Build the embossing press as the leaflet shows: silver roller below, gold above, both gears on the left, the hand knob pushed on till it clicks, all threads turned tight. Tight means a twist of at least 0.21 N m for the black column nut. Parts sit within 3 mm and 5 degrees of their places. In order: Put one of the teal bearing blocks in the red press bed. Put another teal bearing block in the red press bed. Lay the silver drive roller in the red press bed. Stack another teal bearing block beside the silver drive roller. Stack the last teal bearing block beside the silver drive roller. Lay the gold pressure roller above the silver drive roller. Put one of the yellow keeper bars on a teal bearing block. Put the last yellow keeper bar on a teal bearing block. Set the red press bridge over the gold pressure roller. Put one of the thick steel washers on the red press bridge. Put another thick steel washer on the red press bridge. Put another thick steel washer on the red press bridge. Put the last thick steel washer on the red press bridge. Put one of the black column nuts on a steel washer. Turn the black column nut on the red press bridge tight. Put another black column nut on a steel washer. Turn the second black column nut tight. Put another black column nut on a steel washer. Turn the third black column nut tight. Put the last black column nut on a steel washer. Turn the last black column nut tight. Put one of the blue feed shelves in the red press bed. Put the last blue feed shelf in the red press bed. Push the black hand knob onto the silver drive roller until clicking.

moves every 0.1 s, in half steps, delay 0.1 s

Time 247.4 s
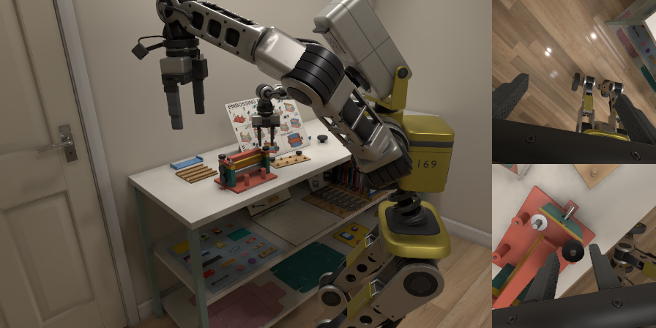C522 R514622595500600499600500504039e585574609 L467550430500600500525500597110e525525401

R560518586500468500500
R565534593500462500500
R567542597502458500500
R567542597502456500500
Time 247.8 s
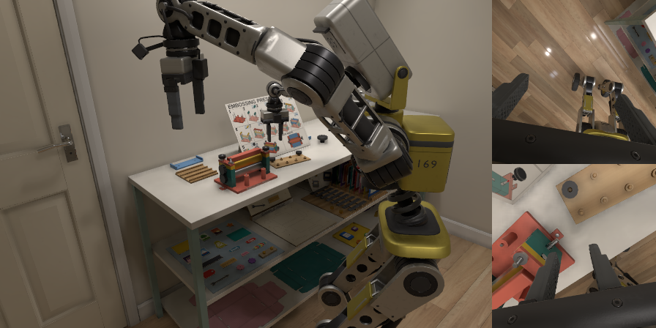C522 R524623610500600499597501523039e598576610 L467550430500600500525500597110e525525401

R567542597502458498500
R565540595500458498500
R563540592500462500500
R558536586502468500500
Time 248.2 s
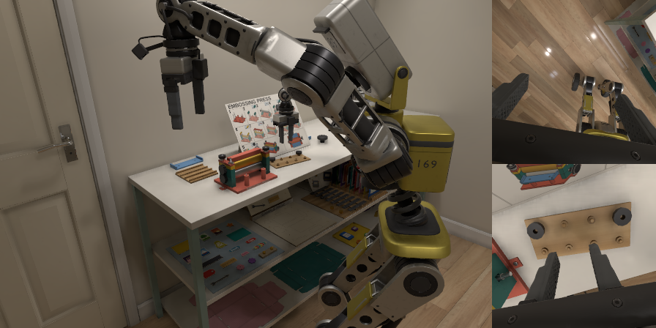C522 R539633631500600500585500552039e608577610 L467550430500600500525500597110e525525401

R546528566502478500500
R529518542502488500500
R514508520502494500500
R503502506
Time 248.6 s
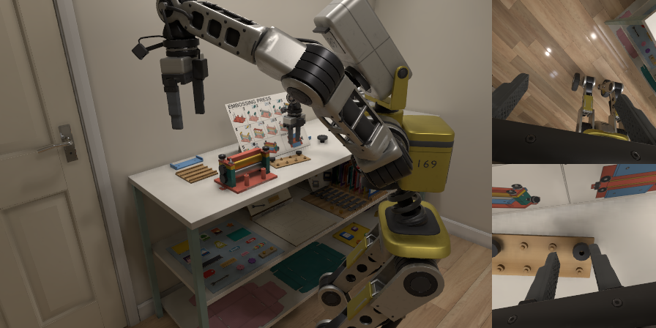C522 R550640648500600500573500569039e611578609 L467550430500600500525500597110e525525401

R500500500500500500500
hold
R500502498
R507512491
R516524482
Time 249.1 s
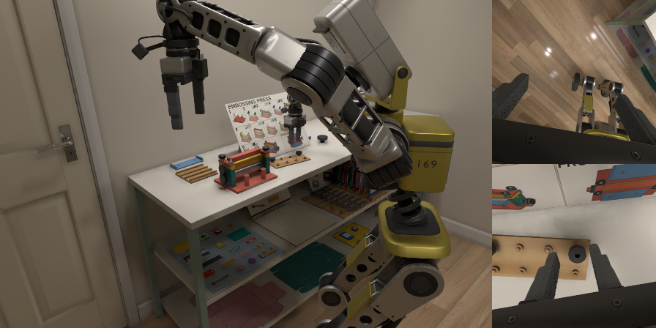C522 R551641649500600500571500570039e611578609 L467550430500600500525500597110e525525401

R519536480500502500500
R516542482
R509538489
R502530496
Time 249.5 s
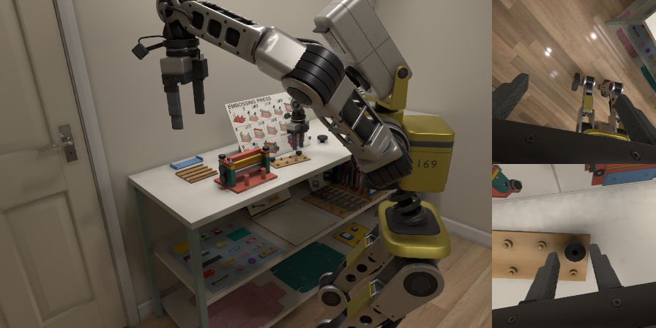C522 R554647646500600500572500569039e615578608 L467550430500600500525500597110e525525401

R500516500
R500504500
hold
R500500500500500500477
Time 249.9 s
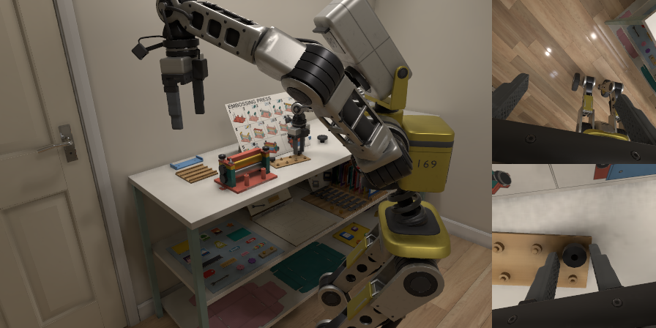C522 R555652645500600500572500569039e615578609 L467550430500600500525500597110e525525401

hold
hold
hold
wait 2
R498480500500498500500
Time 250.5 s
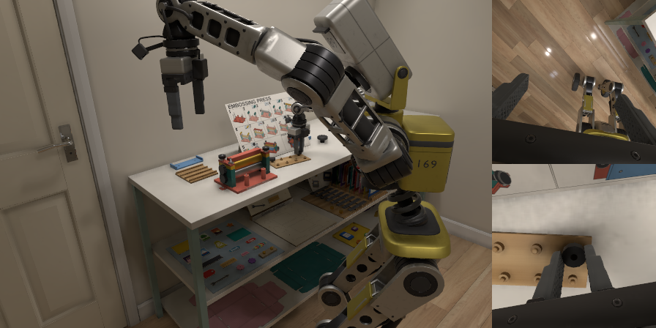C522 R555652645500600500572500569028e615578609 L467550430500600500525500597110e525525401

R495456495500490500500
R478436479500468500500
R461428459500448500500
R445434443498434500500
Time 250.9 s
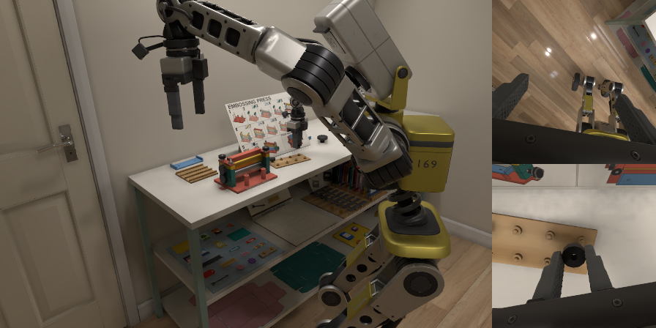C522 R552641642500600500559500581028e616578608 L467550430500600500525500597110e525525401

R437444436498426500500
R437450436500424500500
R439454440500424500500
R443458443500426500500
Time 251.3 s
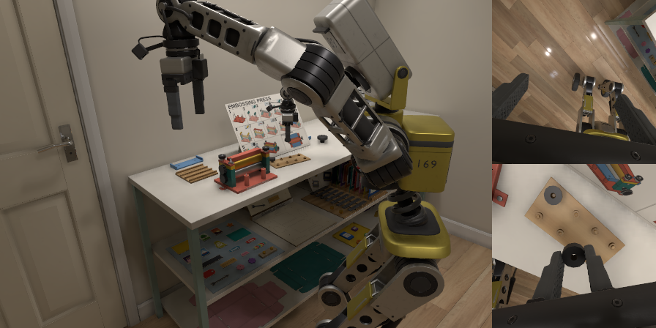C522 R539629628500600500507500600028e610577609 L467550430500600500525500597110e525525401

R444462445500426500500
R446466445500424500500
R445468443500424500500e448490500 Le500500500
R445472443500424500500
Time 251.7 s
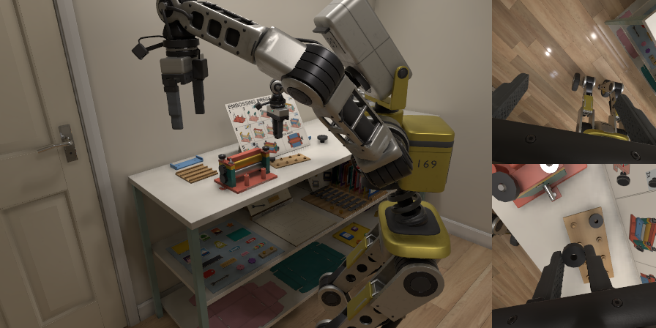C522 R527621615500600500451500587028e599577610 L467550430500600500525500597110e525525401

R444478445500426500500
R442484445500426500500
R443486443500424500500
R441490440500424500500
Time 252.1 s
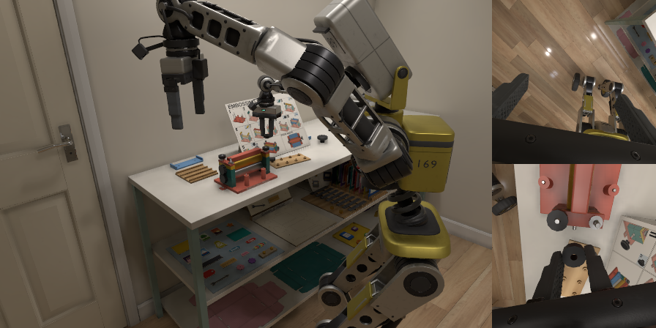C522 R514616603500600500411500546028e587575609 L467550430500600500525500597110e525525401

R439494438500426500500
R437500436500426500500
R435504436500424502500e431494473
R434508433500424502500e433492470
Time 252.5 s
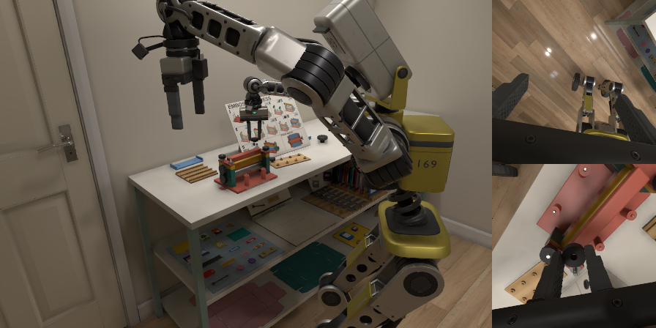C522 R501615589500600500401500490028e572575605 L467550430500600500525500597110e525525401

R430510429500426502500 Le496504498
R427514424500428500500
R428514427500434500500
R443510441500452502500
